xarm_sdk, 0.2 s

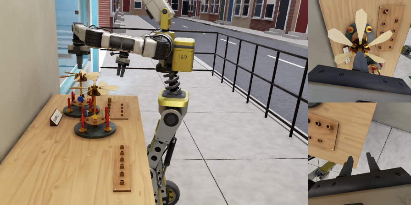R 360 -289 151, 15 14 -98, 69 -73 0, 40. L 499 81 271, 0 0 -100, -100 2 0, 0. Base. Camera -89 1555 610, 10 -94 -33, -99 -13 5
right.set_servo_cartesian([359.6, -289.3, 151.2, 180.0, -11.8, 43.3])
right.set_gripper_position(311)
left.set_servo_cartesian([499.4, 80.7, 270.9, -179.9, -0.2, -91.3])
left.set_gripper_position(0)
base.move(0.0, 0.0, 0.0)

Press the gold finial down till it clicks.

right.set_servo_cartesian([359.0, -289.4, 151.8, 179.9, -11.8, 43.3])
left.set_servo_cartesian([492.5, 95.5, 301.5, -180.0, -1.7, -91.4])
left.set_gripper_position(309)
base.move(-0.1, 0.0, 0.0)
